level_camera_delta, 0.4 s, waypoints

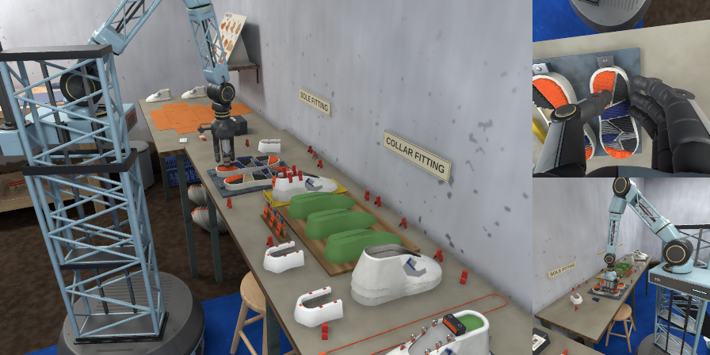R -183 655 1529, 0 100 0, -20 0 98, 30, tips 0 -28 176, 30 25 178, 0 26 178, -30 25 178. Base. Camera 717, -1 44 90, 100 3 0

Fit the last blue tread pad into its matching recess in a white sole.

R505484509500509500503t500498500i500502500m500502500r500503500 B500500500
